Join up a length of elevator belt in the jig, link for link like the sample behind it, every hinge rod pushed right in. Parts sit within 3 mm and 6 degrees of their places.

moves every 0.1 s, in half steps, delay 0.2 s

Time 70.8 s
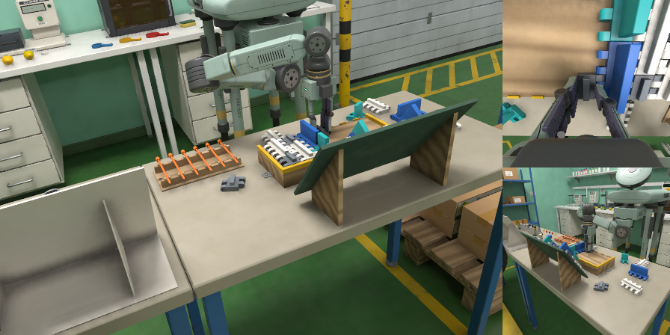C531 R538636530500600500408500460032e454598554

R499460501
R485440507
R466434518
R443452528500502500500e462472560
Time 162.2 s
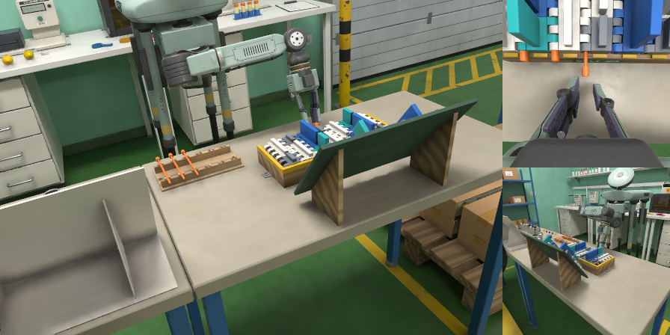C531 R533641554514594468408500460024e435594560

R490502485
R501500479
R507500473
R511500474
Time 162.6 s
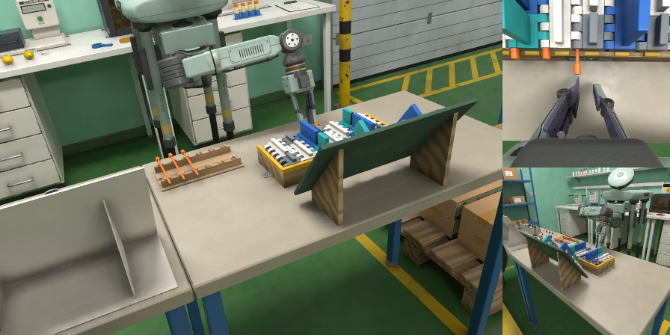C531 R531641551514594468408500460024e433595559

R509500476
R508500483
R504500490
R501500496
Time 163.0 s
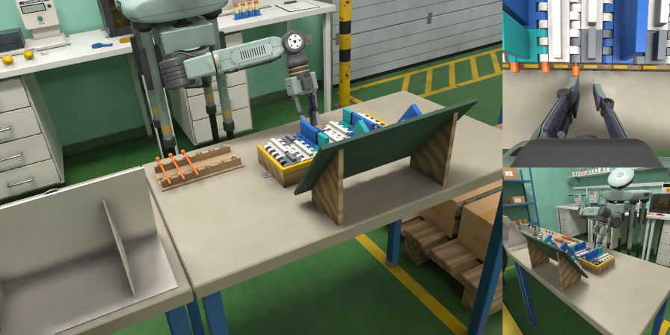C531 R533641547514594468408500460024e435596559

hold
hold
R477498506
R451494511
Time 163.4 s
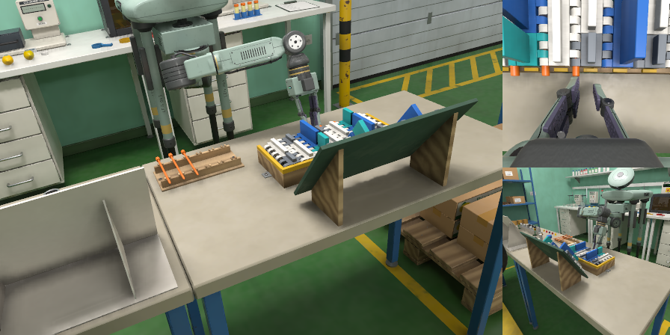C531 R533641546514594468408500460024e435596559

R421488504
R404484491500502500500
R391486481
R388486481
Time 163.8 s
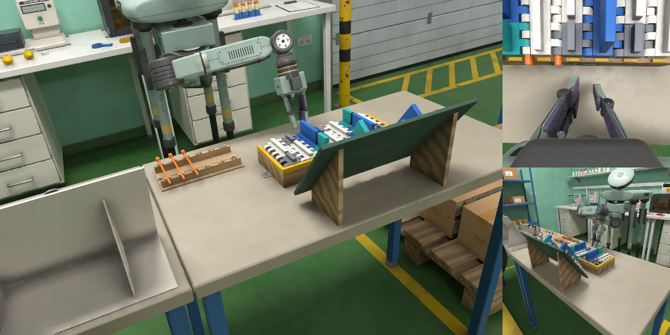C531 R519639546514594468408500460024e420595560

R388488481
R391488481
R388492481e403524537
R388494481
